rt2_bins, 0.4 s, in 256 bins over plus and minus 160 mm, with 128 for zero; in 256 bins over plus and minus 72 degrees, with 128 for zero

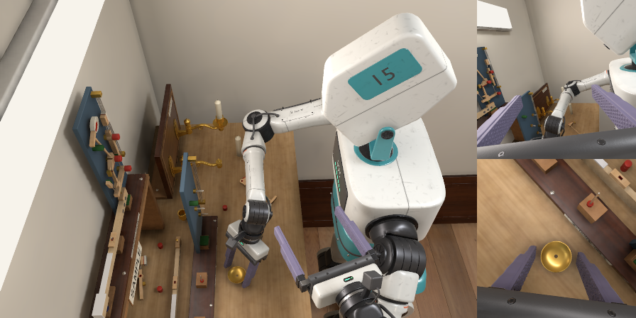R 426 106 18, 26 22 -94, 65 -76 0, 75. L 245 212 466, 36 -93 -7, -93 -36 -5, 128. Base. Camera 338 705 1275, 5 -64 -77, -100 -1 -6

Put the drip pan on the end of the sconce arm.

0 128 128 128 128 128 128 168 128 128 128 128 128 128 0 128 128 128
